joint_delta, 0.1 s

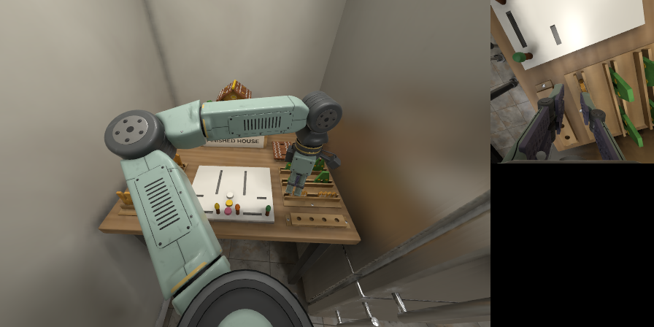R joints -41 109 74 122 65 93 29, 569 -157 100, 0 0 -100, 92 -39 -1, 24. Torso joints 618. Base. Head 0 43. Camera 239 0 503, 73 0 -68, 0 -100 0

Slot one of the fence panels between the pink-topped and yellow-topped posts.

R524509517482508489360500 B500500500
